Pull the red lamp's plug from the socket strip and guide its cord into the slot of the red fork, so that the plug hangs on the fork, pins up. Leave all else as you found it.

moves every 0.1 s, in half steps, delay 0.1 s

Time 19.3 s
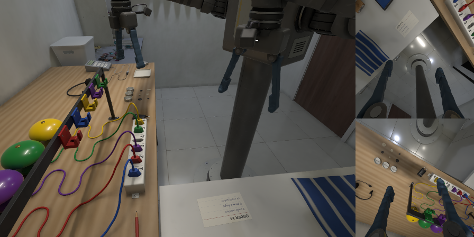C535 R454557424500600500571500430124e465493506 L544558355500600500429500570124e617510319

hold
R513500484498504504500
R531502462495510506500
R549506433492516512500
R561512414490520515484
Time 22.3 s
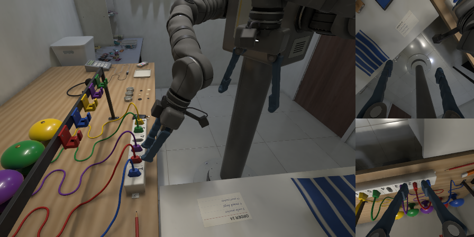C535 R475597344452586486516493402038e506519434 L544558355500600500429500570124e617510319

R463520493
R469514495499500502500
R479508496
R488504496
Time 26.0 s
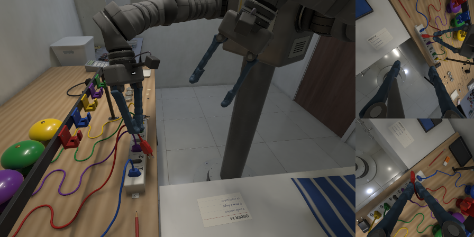C535 R473576345517590461458471414002e486516450 L518551353458591504426463557084e618519318

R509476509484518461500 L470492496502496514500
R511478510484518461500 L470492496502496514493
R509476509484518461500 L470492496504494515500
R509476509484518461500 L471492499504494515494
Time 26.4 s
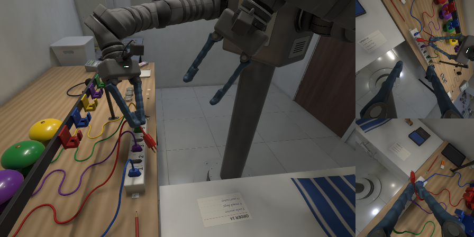C535 R474571346532580450442475423002e479521459 L512550353450586504428456554071e617521319

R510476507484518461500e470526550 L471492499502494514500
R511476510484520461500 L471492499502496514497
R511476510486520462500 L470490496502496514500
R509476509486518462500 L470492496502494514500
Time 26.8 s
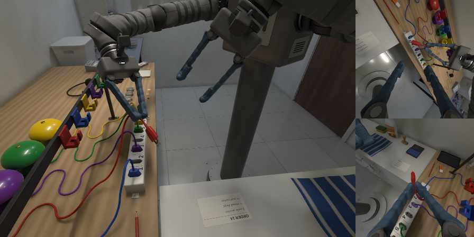C535 R476567348543566438427484433002e474526468 L507548352442581504431449551062e617523319

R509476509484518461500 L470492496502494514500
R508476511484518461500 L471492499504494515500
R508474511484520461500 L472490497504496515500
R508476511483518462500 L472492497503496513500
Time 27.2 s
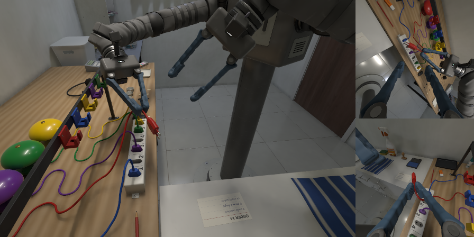C535 R478563350548548427418497444002e471533477 L502547352435576503434442548062e616525319

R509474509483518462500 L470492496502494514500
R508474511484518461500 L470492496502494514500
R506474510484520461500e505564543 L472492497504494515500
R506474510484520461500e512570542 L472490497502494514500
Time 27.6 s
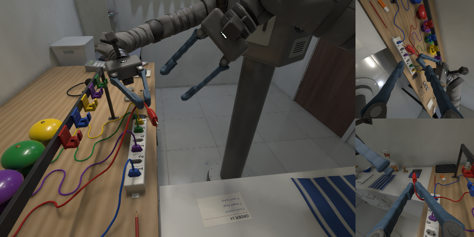C535 R479558351548529417412512454002e470543486 L496545351429570502438435544062e615527319

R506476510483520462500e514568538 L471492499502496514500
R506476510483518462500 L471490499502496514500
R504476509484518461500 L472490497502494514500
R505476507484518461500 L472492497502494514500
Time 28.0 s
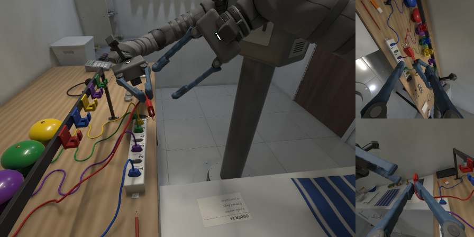C535 R480553353542509410412529462002e473554493 L491544351423564501442430542062e614530320

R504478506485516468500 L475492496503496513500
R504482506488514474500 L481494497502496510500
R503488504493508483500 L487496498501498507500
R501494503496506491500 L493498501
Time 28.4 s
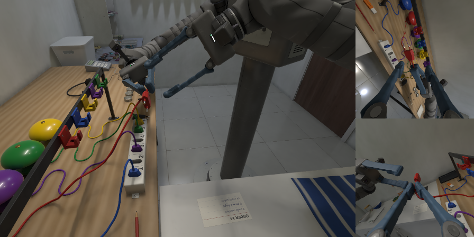C535 R481550354534496406415542467002e476561497 L487542351419559499446426539062e613532320

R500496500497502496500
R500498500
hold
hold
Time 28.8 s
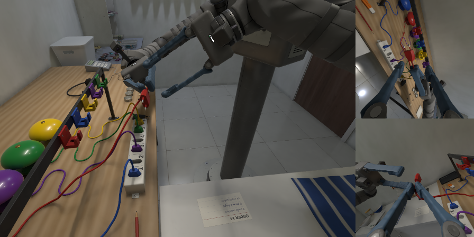C535 R481550354533494406416543468002e477562497 L487542351419558499447425539062e612533320

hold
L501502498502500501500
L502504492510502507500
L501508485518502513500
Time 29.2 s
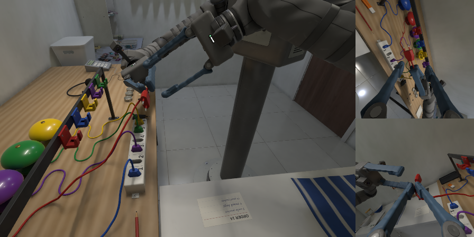C535 R481550354533494406416543468002e477562497 L487542350418557501448424538062e614533320

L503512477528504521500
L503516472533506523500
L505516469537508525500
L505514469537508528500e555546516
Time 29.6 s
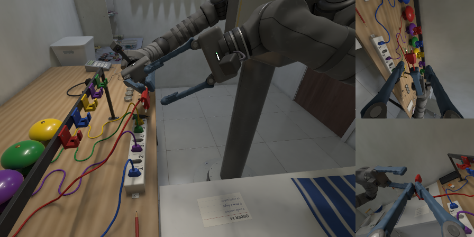C535 R481550354533494406416543468002e477562497 L487545346412545514459412524062e624540322

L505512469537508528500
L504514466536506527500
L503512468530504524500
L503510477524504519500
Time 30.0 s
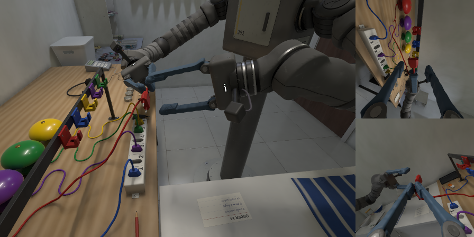C535 R481550354533494406416543468002e477562497 L488547340407526525475403504062e631548325

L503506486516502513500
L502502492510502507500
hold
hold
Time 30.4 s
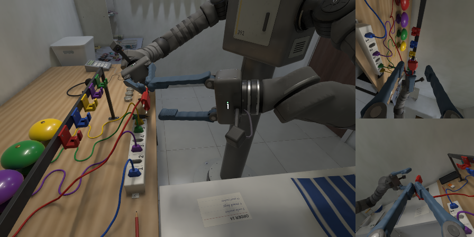C535 R481550354533494406416543468002e477562497 L488548338406518528480402497062e632552327

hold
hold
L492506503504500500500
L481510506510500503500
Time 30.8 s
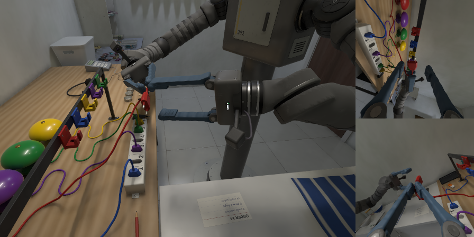C535 R481550354533494406416543468002e477562497 L488548338406518529481402496062e631553327

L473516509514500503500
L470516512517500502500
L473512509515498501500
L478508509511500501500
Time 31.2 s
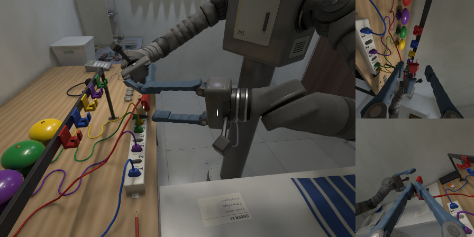C535 R481550354533494406416543468002e477562497 L483551340406514530482403487062e626558329

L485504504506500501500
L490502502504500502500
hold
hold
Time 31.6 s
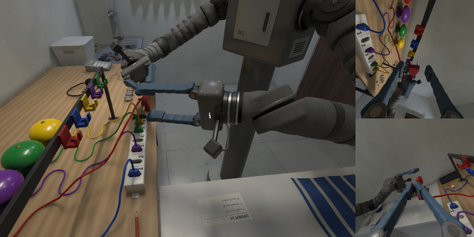C535 R481550354533494406416543468002e477562497 L481552340406512530482403484062e624559330

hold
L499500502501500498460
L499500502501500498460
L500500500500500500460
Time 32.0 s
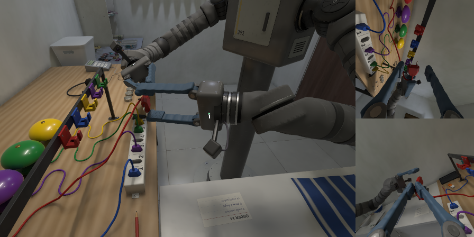C535 R481550354533494406416543468002e477562497 L481551340406512530482403483058e624559330

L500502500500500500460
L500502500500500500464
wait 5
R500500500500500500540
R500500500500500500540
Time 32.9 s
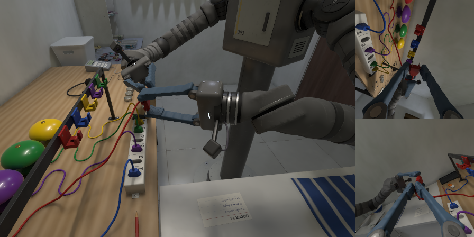C535 R481550354533494406416543468002e477562497 L481552340406512530482403483033e624559330

R500500500500500500540
R500500500500500500540
R500500500500500500527
hold
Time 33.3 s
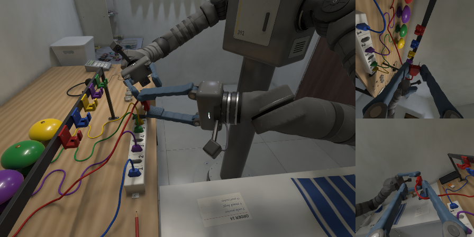C535 R481550354533494406416543468042e477562497 L481552340406512530482403484033e624559330

hold
hold
R496500512
R491500531
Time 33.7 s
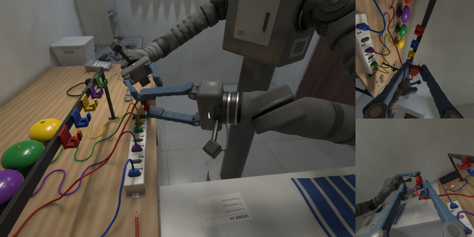C535 R481550355533494406416543468048e477562497 L481552340406512530482403484033e624559330

R486496555 L496498498493500501500
R488488572501500498500 L493498496484500501500
R493484572 L486498493475502501500
R496482561 L481498488467502499500
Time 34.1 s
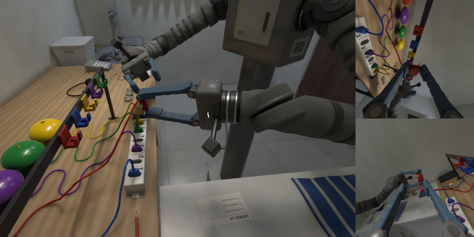C535 R479548366533495406416543468048e475561509 L480552340406514530483402492033e623558329

R499486542 L478496487460502500500
L476498486456502498500
L476498486456502498500
L476496486456502498500
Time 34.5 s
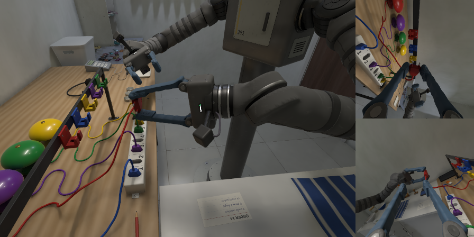C535 R479546372533495406416543468048e474560514 L475551337406522526482403518033e618554327

L476496486455502500500
L478496487455502500500
L476498486457502501500
L477496484458502499500
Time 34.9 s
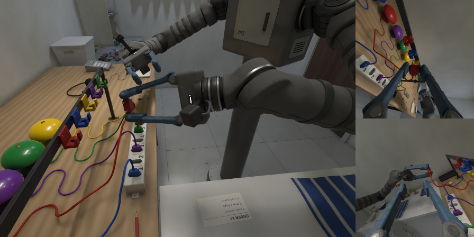C535 R479546371533494406416543468048e474561514 L471550335406528521483412544033e614549325

L476496486456502498500
L476496486456502498500
L476496486455502500500
L476494486457502501500
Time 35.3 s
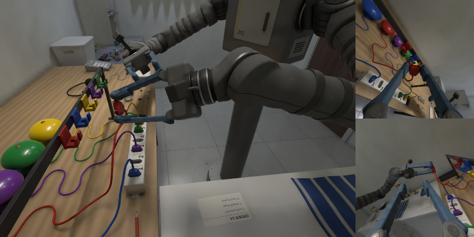C535 R479546371533494406416543468048e474561514 L466550332407533514484427567033e609545324

L476496486457502501500
L476496486455502500500
L477496484455502500500
L476496486456502498500
